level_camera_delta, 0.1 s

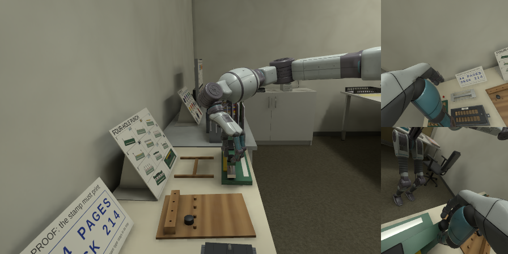R 142 359 875, -2 100 -1, 49 0 -87, 37, tips 21 29 153, 33 87 154, 8 87 155. L 110 -110 403, 0 100 0, 98 0 20, 119, tips 22 14 152, 30 -130 154, 6 -130 154. Camera 479, -1 26 96, 100 4 0

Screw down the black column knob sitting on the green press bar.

R501499499501487499501t500500500m500500500 L501500500500500500500
